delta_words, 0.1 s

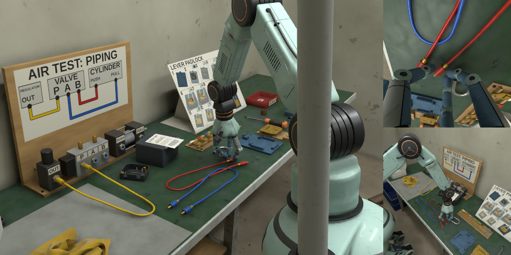R 141 648 1267, 14 99 9, -63 2 78, 18, tips 0 -34 146, 7 4 146, -7 4 147. Base. Camera 676, 1 40 92, 100 -2 0

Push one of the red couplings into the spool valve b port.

R down 15 tipaway 1 close 1t500500500i500500500m501499500 B500500500
